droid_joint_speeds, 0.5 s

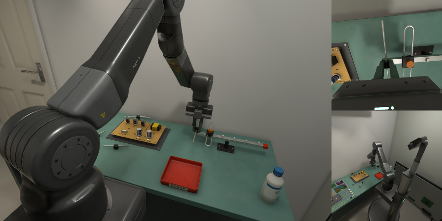R joints 13 61 74 0 45 -14, 601 -194 74, 0 0 -100, 1 -100 0, 15. Torso joints 454. Base. Camera -127 -263 549, 84 26 -47, 30 -95 3

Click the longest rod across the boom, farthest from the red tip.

[0.00, 0.05, -0.02, 0.00, -0.03, 0.00, 1.00, -0.002, 0.000, 0.000, 0.000]
